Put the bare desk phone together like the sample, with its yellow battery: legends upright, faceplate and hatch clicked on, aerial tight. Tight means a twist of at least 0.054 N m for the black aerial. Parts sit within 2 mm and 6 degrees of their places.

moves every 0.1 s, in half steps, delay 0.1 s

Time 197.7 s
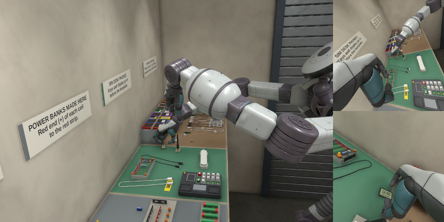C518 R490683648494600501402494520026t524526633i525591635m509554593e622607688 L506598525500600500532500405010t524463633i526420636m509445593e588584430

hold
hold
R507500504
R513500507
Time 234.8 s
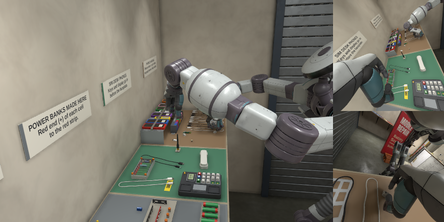C518 R581688701500600500575500434008t524538633i526579636m509554592e663608713 L505598525500600500532500405010t524463633i526420636m509445593e588584430

R499512498
hold
hold
hold
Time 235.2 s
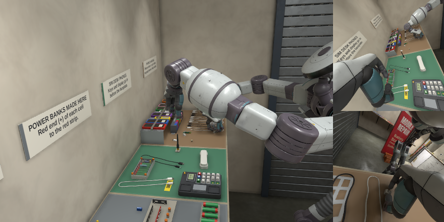C518 R581691701500600501575500434009t524538633i526579636m509554592e662610713 L505598525500600500532500405010t524463633i526420636m509445593e588584430

Rt500505500i500496500
R500502500t500506500i500495500
Ri500495500
R500500500t500503500i501495500
Rt500502500i501495500
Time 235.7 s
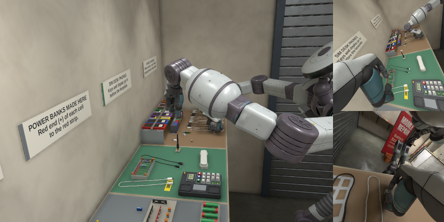C518 R581691701500600501575500434001t524543633i527574636m509554592e662610713 L505598525500600500532500405010t524463633i526420636m509445593e588584430

Rt500502500i501495500
Rt500499499i500499499
Rt501501498i500498498m500500499
Rt501503497i501496497m500499496
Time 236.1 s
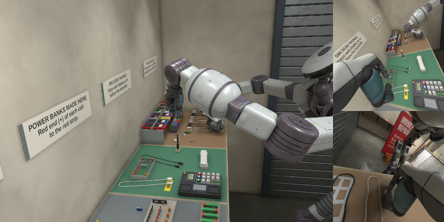C518 R581691701500600501575500434000t524543634i527572636m509554592e662610713 L506598525500600500532500405010t524463633i526420636m509445593e588584430

hold
Rt501504498m500500496
Rm500500496
Rm500500496
